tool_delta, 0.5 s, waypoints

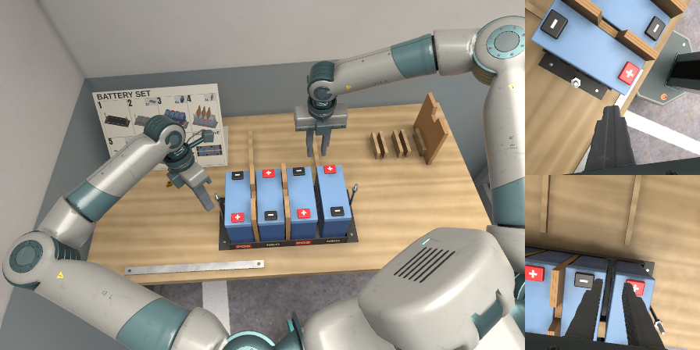R 106 825 617, 0 100 -1, 100 0 4, 28. L -195 835 456, 20 97 -16, 65 -26 -71, 0. Base. Camera 1072, -5 84 55, 100 6 0

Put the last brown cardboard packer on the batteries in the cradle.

R573644508500500500503 L500500500 B500500500
